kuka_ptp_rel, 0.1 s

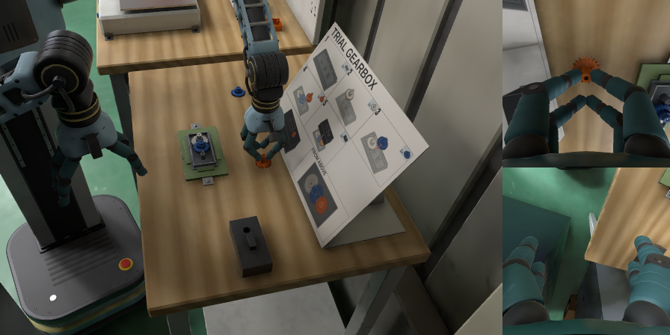R joints 72 -12 -55 67 56 -116 -24, 466 93 1032, 0 0 -100, 0 100 0, 112, tips 19 -66 131, 19 66 131, -19 66 131, -19 -66 131. L joints -45 105 17 99 -83 60 -94, 412 460 868, 0 0 -100, -32 -95 0, 7, tips 19 11 130, 19 -12 130, -19 -7 128, -19 7 128. Torso joints 713. Base. Camera 1006 33 1589, -57 38 -73, 52 85 4

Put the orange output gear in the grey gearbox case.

R: PTP_REL {A1 0.02, A2 -0.02, A3 0.00, A4 -0.06, A5 0.00, A6 0.01, A7 -0.03}
L: PTP_REL {A1 4.85, A2 -3.56, A3 -1.18, A4 3.15, A5 -2.83, A6 4.23, A7 -4.52}
L: GRIP(0.0)
